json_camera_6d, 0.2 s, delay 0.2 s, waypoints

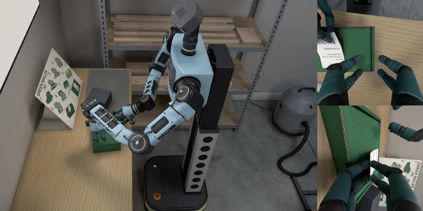R -248 85 1638, -86 45 23, -47 -55 -69, 0, tips 19 -6 130, 19 7 131, -19 7 131, -19 -6 130. L -294 154 1523, 7 69 72, 17 70 -69, 35, tips 18 26 131, 19 -25 131, -19 -25 131, -19 25 131. Base. Camera 1324, 6 -71 -70
{"right": {"position": [-0.248, 0.085, 1.638], "rotation": [0.180, 0.702, -0.690, -0.472, -0.554, -0.686], "gripper": 0.000, "thumb": [0.019, -0.006, 0.130], "index": [0.019, 0.007, 0.131], "middle": [-0.019, 0.007, 0.131], "ring": [-0.019, -0.006, 0.130]}, "left": {"position": [-0.294, 0.154, 1.523], "rotation": [0.983, -0.171, 0.061, 0.165, 0.704, -0.691], "gripper": 0.035, "thumb": [0.018, 0.026, 0.131], "index": [0.019, -0.025, 0.131], "middle": [-0.019, -0.025, 0.131], "ring": [-0.019, 0.025, 0.131]}, "base": [0.000, 0.000, 0.000]}

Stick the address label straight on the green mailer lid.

{"right": {"position": [-0.248, 0.087, 1.640], "rotation": [0.180, 0.699, -0.692, -0.541, -0.517, -0.663], "gripper": 0.001, "thumb": [0.019, -0.002, 0.129], "index": [0.019, -0.001, 0.127], "middle": [-0.019, 0.000, 0.128], "ring": [-0.019, 0.001, 0.128]}, "left": {"position": [-0.293, 0.154, 1.523], "rotation": [0.984, -0.164, 0.067, 0.164, 0.703, -0.692], "gripper": 0.035, "thumb": [0.018, 0.026, 0.131], "index": [0.019, -0.025, 0.131], "middle": [-0.019, -0.026, 0.131], "ring": [-0.019, 0.025, 0.131]}, "base": [0.000, -0.001, 0.000]}
